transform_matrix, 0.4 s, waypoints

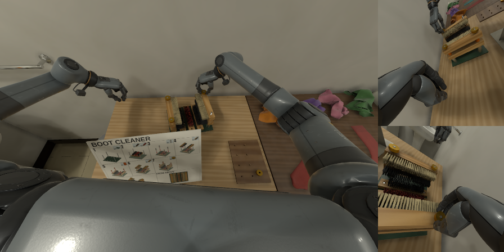R 658 -44 157, 0 -1 -100, 24 97 -1, 20, tips 17 29 123, 25 65 125, 6 65 125, -13 41 60. L 542 386 193, -1 1 -100, -58 82 2, 2, tips 17 -37 123, 24 -56 124, 6 -56 125, -13 -41 67. Base. Head 4 60. Camera 117 5 693, 50 3 -87, 7 -100 0
right matrix: -0.972 0.237 0.002 0.658 0.237 0.972 -0.008 -0.044 -0.003 -0.008 -1.000 0.157; gripper: 0.020; thumb: 0.017 0.029 0.123; index: 0.025 0.065 0.125; middle: 0.006 0.065 0.125; ring: -0.013 0.041 0.060
left matrix: -0.817 -0.576 -0.012 0.542 -0.577 0.817 0.012 0.386 0.003 0.017 -1.000 0.193; gripper: 0.002; thumb: 0.017 -0.037 0.123; index: 0.024 -0.056 0.124; middle: 0.006 -0.056 0.125; ring: -0.013 -0.041 0.067
base: 0.000 0.000 0.000
head: 0.070 1.048

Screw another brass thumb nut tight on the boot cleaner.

right matrix: -0.697 0.717 0.006 0.659 0.717 0.697 -0.008 -0.043 -0.009 -0.001 -1.000 0.157; gripper: 0.005; thumb: 0.022 0.063 0.108; index: 0.023 0.045 0.118; middle: 0.006 0.047 0.117; ring: -0.013 0.042 0.057
left matrix: -0.817 -0.576 -0.011 0.542 -0.577 0.817 0.013 0.386 0.002 0.017 -1.000 0.193; thumb: 0.016 -0.037 0.123; middle: 0.006 -0.057 0.125
